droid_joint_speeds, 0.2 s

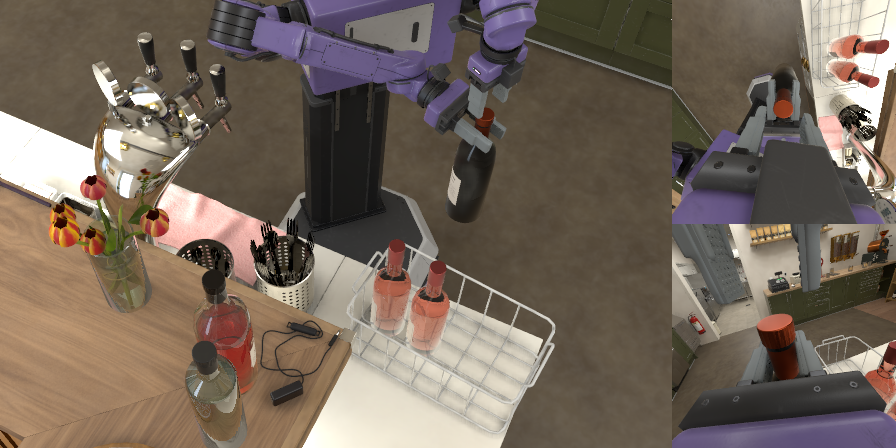R joints 144 26 59 125 12 57 102, 517 50 198, 87 48 -12, 49 -87 0, 33. L joints 145 2 57 50 21 -138 113, 498 38 282, 0 0 -100, 34 -94 0, 50. Torso joints 831. Camera 1415 -576 1486, -52 19 -83, 33 95 1

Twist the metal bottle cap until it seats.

[0.00, 0.00, 0.00, 0.00, 0.00, 0.00, 0.00, 1.00, 0.01, 0.20, 0.02, 0.52, -0.42, 0.54, -0.22, 0.47, 0.000]
